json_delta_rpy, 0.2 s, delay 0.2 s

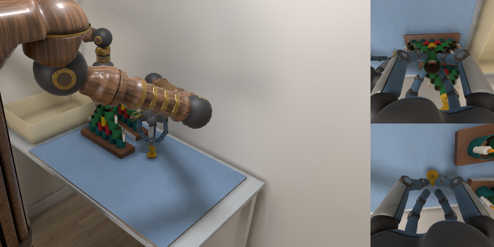R 649 -26 109, 0 0 -100, 81 59 -1, 26, tips 0 -23 179, 23 0 179, 0 22 179, -23 0 179. L 578 209 256, -1 0 -100, -68 73 0, 41, tips 0 30 178, 31 0 178, 0 -31 178, -30 0 177. Base. Camera -380 -985 1021, 69 52 -50, 63 -77 7

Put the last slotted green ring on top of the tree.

{"right": {"position": {"x": 0.4, "y": -0.1, "z": -14.0}, "grip": 0.06, "thumb": {"thumb_x": 0.0, "thumb_y": 8.6, "thumb_z": -0.6}, "index": {"index_x": -9.4, "index_y": 0.0, "index_z": -0.2}, "middle": {"middle_x": 0.0, "middle_y": -8.4, "middle_z": -0.2}, "ring": {"ring_x": 8.4, "ring_y": 0.0, "ring_z": -0.2}}, "left": {"position": {"x": -0.5, "y": -0.3, "z": -6.0}, "grip": 0.14, "thumb": {"thumb_x": 0.0, "thumb_y": 2.4, "thumb_z": 1.3}, "index": {"index_x": 3.3, "index_y": 0.0, "index_z": 1.4}, "middle": {"middle_x": 0.3, "middle_y": -4.3, "middle_z": 2.1}, "ring": {"ring_x": -2.4, "ring_y": 0.0, "ring_z": 0.9}}}
